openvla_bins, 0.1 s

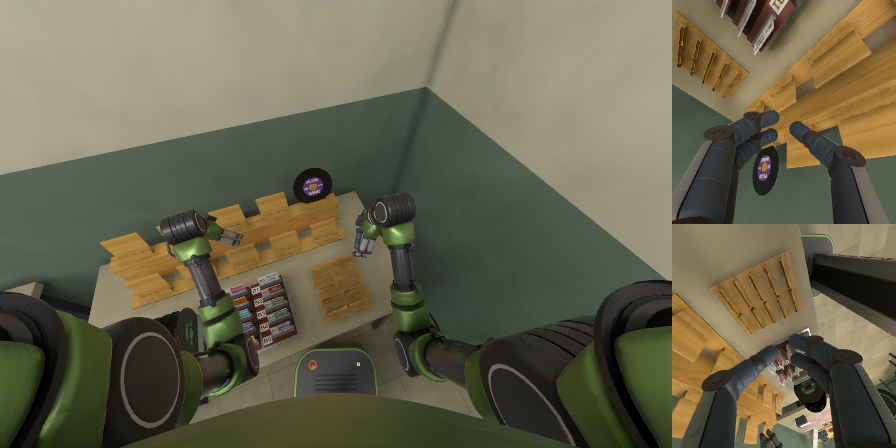R 72 81 729, -27 73 63, 10 67 -74, 12, tips 0 -15 145, 12 14 147, -12 14 147. L -352 45 780, 35 27 90, -84 -32 43, 11, tips 0 15 146, 12 -14 146, -12 -14 147. Base. Camera 974, 0 -56 -83

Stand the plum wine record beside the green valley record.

128 128 128 128 128 128 23 128 128 128 128 128 128 128 128 128 139 114 135 127 135 137 24 128 128 128 128 128 128 128 128 128 128 128 128
